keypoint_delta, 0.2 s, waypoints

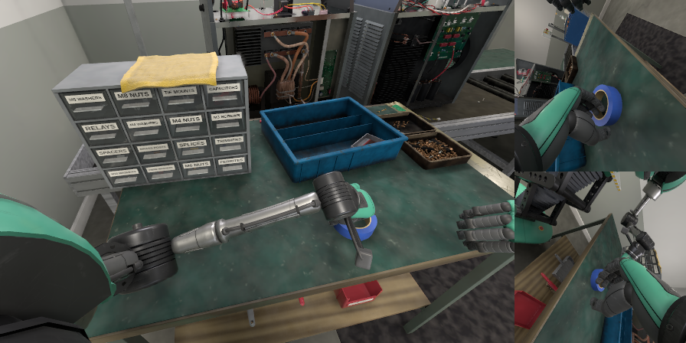R 401 385 245, -11 85 51, -98 -1 -20, 29, tips 15 25 124, 21 68 125, 4 69 125, -12 69 121, -27 71 109. L 199 471 354, -13 91 39, -95 -1 -30, 33, tips 15 -23 125, 21 -71 126, 4 -70 126, -13 -71 122, -28 -73 109. Camera 512, -1 66 75, 100 1 0

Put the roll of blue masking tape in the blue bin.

R501500499504500502495500501t500499499i500500500m500500500r500501500l499500500 L500522500496500499504500501t500500500i501499500m500500500r500500500l500500500
